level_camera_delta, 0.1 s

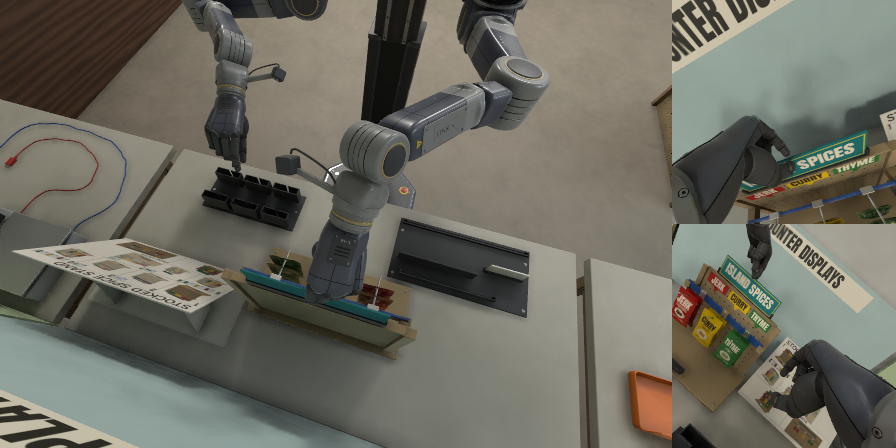R -217 578 443, -3 90 -43, -5 -43 -90, 15, tips 15 26 125, 15 67 125, 6 44 74, -10 40 66, -22 39 60. L -34 498 132, -24 97 -8, 17 12 98, 1, tips 16 -36 124, 16 -60 125, 7 -45 63, -10 -43 56, -22 -42 51. Base. Camera 874, 0 90 44, 100 0 0

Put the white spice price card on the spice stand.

R500500500500500500501t500499500i500500500m500500500r500500500l500500500 L523488520500500500504t499504500i499499501m500501506r500503506l501503505 B500500500
